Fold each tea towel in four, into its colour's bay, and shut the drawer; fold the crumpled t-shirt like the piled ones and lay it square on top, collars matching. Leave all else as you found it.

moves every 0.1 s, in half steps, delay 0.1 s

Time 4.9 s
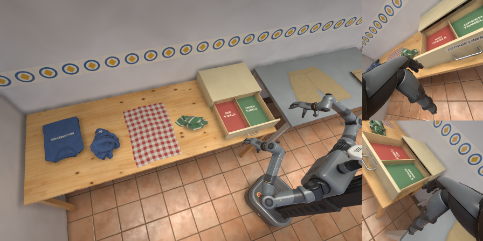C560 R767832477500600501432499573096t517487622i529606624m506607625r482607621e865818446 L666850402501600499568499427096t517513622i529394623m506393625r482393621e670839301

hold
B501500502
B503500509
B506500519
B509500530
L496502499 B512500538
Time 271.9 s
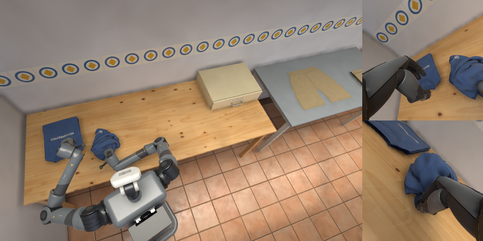C560 R391889385499600502447498585000t516537625i524551625m506553624r487554621e491826388 L352820375500600500556500417040t517481623i526425625m506425624r485425621e349814276

R502506499t502520493i499489496m500497499r501494500
R502506499t505533486i499482492m500494497
Rt506540480i498478489m500491496
Rm500491495
hold
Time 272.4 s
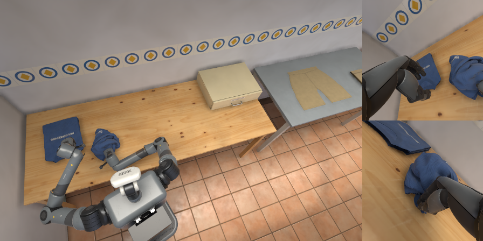C560 R391889385499600502447498585000t515541624i524548624m506552624r487547621e491826388 L352820375500600500556500417040t517481623i526425625m506425624r485425621e349814276

hold
hold
R504494499
R507482498
R512472495
R520468493
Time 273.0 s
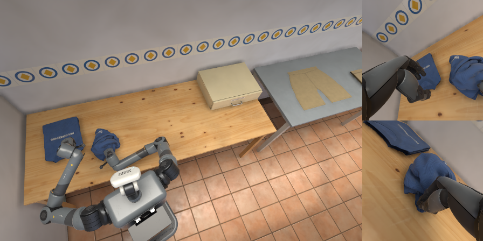C560 R392887385499600501447498585000t514543623i523545623m506553624r487547621e492826389 L352820375500600500556500417040t517481623i526425625m506425624r485425621e349814276

R529468491
R536470491
R542472490
R546476491e536488512
R545480493e538486512
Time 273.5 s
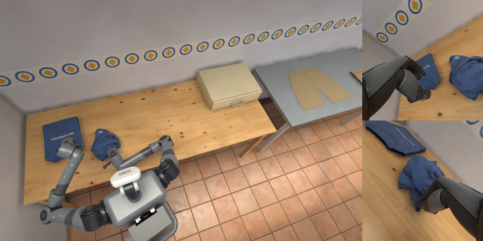C560 R401879382499600501447498585000t514543623i523545623m506553624r487547621e500824391 L352820375500600500556500417040t517481623i526425625m506425624r485425621e349814276

R545484495
R546488498500502500500
R546488500502504501500
R544488499504506501500
R546490500504506501500
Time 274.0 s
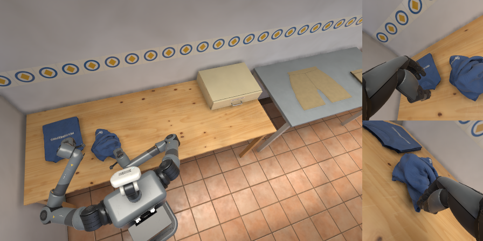C560 R413874381498600503448497586000t514543623i523545623m506553624r487547621e511822393 L352820375500600500556500417040t517481623i526425625m506425624r485425621e349814276

R545492502504506501500
R547494504504506501500e541486503
R548494505
R548494507502504501500
R540498506502506501500
